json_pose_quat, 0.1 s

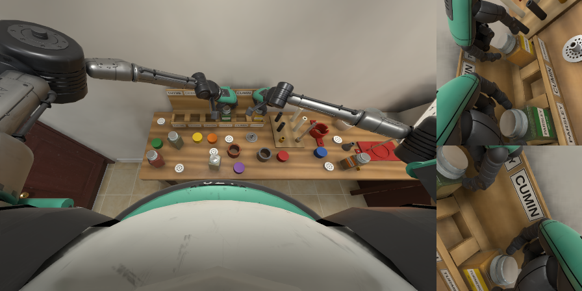R 519 -194 907, 11 -27 -96, 92 39 0, 31, tips 15 16 125, 16 78 126, 6 44 65, -10 42 58, -22 41 52. L 518 -38 906, 25 5 -97, -30 95 -3, 29, tips 15 -17 124, 16 -78 126, 6 -44 66, -10 -43 58, -22 -41 53. Base. Head 0 63. Camera 68 0 1435, 44 0 -90, 0 -100 0
{"right": {"position": [0.519, -0.194, 0.907], "rotation": [0.123, 0.545, 0.825, -0.083], "gripper": 0.031, "thumb": [0.015, 0.016, 0.125], "index": [0.016, 0.078, 0.126], "middle": [0.006, 0.044, 0.065], "ring": [-0.010, 0.042, 0.058], "little": [-0.022, 0.041, 0.052]}, "left": {"position": [0.518, -0.038, 0.906], "rotation": [0.126, -0.154, 0.980, 0.005], "gripper": 0.029, "thumb": [0.015, -0.017, 0.124], "index": [0.016, -0.078, 0.126], "middle": [0.006, -0.044, 0.066], "ring": [-0.010, -0.043, 0.058], "little": [-0.022, -0.041, 0.053]}, "base": [0.000, 0.000, 0.000], "head": [-0.002, 1.100]}

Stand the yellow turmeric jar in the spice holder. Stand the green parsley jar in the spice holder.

{"right": {"gripper": 0.034, "thumb": [0.015, 0.014, 0.125], "index": [0.015, 0.080, 0.126], "middle": [0.006, 0.043, 0.072], "ring": [-0.010, 0.041, 0.065], "little": [-0.021, 0.040, 0.058]}, "left": {"gripper": 0.034, "thumb": [0.015, -0.014, 0.124], "index": [0.015, -0.080, 0.126], "middle": [0.006, -0.044, 0.072], "ring": [-0.010, -0.041, 0.061], "little": [-0.022, -0.041, 0.056]}}
